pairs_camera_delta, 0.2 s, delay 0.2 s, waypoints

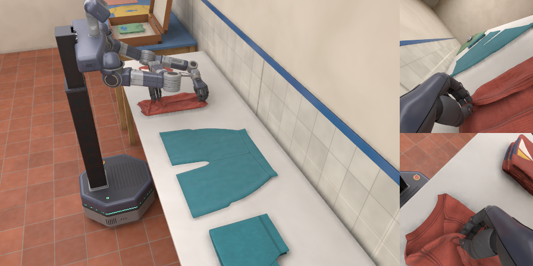R -285 -205 2166, 13 96 24, -31 -19 93, 0, tips 15 42 123, 22 56 125, 4 55 124, -13 51 122, -27 53 110. L 1 -211 2213, 14 96 22, -32 -17 93, 0, tips 16 -44 122, 21 -58 125, 4 -57 125, -13 -53 122, -28 -55 109. Base. Camera 1226, 1 -79 -62

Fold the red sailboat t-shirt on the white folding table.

R: position x=-1 y=+6 z=+12 rotation rx=-1.9 ry=+0.6 rz=-0.8 thumb thumb_x=+2 thumb_y=+13 thumb_z=-5 index index_x=-2 index_y=-10 index_z=-3 middle middle_x=+0 middle_y=-2 middle_z=-1 ring ring_x=+0 ring_y=+1 ring_z=+0 little little_x=+0 little_y=+1 little_z=+0 | L: position x=-2 y=+0 z=+7 rotation rx=-1.4 ry=+0.1 rz=-0.3 thumb thumb_x=+1 thumb_y=-8 thumb_z=-3 index index_x=+0 index_y=+7 index_z=-2 middle middle_x=+0 middle_y=+2 middle_z=-1 ring ring_x=+0 ring_y=+0 ring_z=+0 little little_x=+0 little_y=+0 little_z=+0 | base forward=+0 left=+0 turn_left=+0.0
